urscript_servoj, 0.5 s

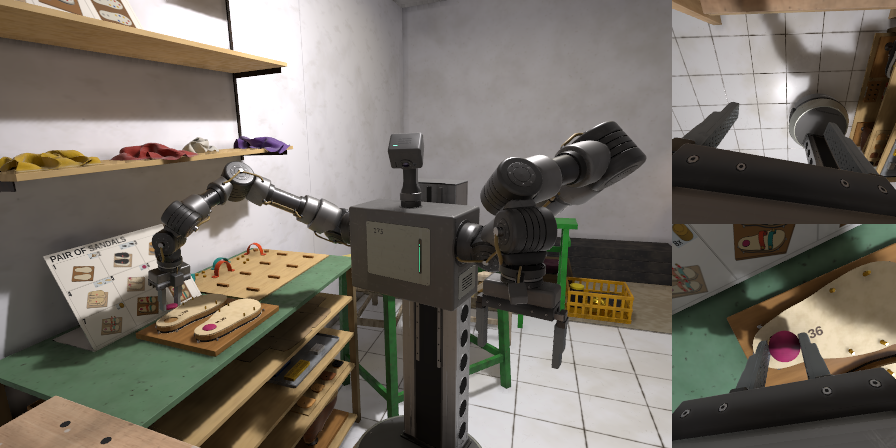R joints -51 145 27 77 -66 27 26, 578 -518 86, 2 -21 -98, -100 -9 0, 38. L joints -25 137 28 105 -72 39 134, 455 442 191, 0 0 -100, 0 -100 0, 110. Torso joints 613. Base. Camera 1139 635 568, -74 -64 -22, -64 77 -5
servoj([-0.8953, 2.5289, 0.4679, 1.3487, -1.1448, 0.4794, 0.4617]) # right
rq_move(167) # right
servoj([-0.4286, 2.3912, 0.4957, 1.8372, -1.2538, 0.6731, 2.3331]) # left
rq_move(0) # left
set_torso([0.613])
set_base([0.000, 0.000, 0.0000])

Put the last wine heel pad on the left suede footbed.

servoj([-0.8874, 2.5202, 0.4681, 1.3564, -1.1431, 0.4756, 0.4617]) # right
rq_move(255) # right
servoj([-0.4320, 2.3917, 0.4958, 1.8353, -1.2518, 0.6722, 2.3330]) # left
set_base([0.000, 0.000, 0.0221])
